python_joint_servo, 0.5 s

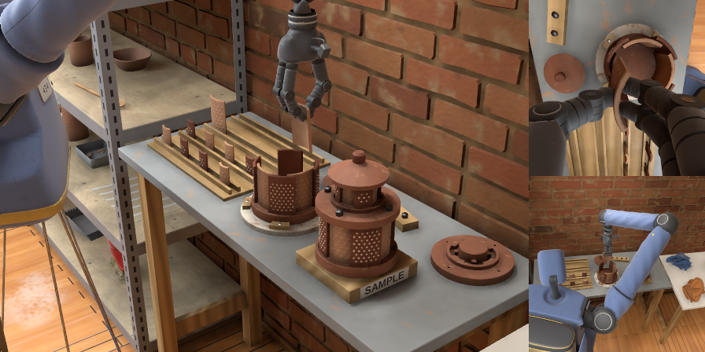R joints 135 25 -128 113 -64 31 -28, 694 -131 237, -1 -6 -100, -95 -31 3, 4, tips 0 -14 177, 15 12 178, -15 13 178. Torso joints 606. Base. Camera 331 -1576 826, 17 88 -45, 98 -20 -3
arm.servo_j([2.363, 0.431, -2.233, 1.965, -1.119, 0.546, -0.489])
arm.gripper.move(0.004)
arm.move_thumb(0.000, -0.014, 0.177)
arm.move_index(0.015, 0.012, 0.178)
arm.move_middle(-0.015, 0.013, 0.178)
torso.move(0.606)
base.move(0.000, 0.000, 0.000)

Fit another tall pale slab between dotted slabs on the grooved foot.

arm.servo_j([2.358, 0.436, -2.240, 1.972, -1.114, 0.532, -0.516])
arm.gripper.move(0.000)
arm.move_thumb(0.000, -0.002, 0.172)
arm.move_index(0.015, 0.003, 0.174)
arm.move_middle(-0.015, 0.004, 0.174)
